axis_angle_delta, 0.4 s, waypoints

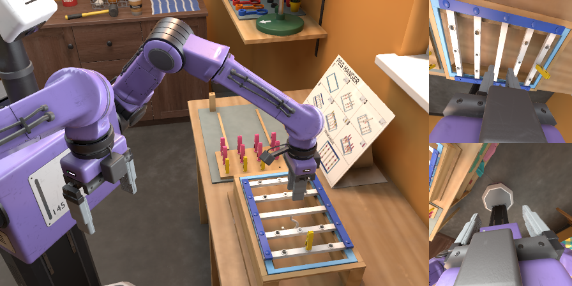R 346 -97 424, 0 0 -100, 0 -100 0, 94. L 541 318 200, 0 0 -100, 63 -78 0, 28. Base. Camera 751 -411 910, -42 68 -60, 86 51 -2

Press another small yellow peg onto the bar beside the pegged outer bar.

left position: -11.6 13.7 -4.5; rotation: -0.11 0.02 -0.99 0.5
base: 0.0 0.0 0.0
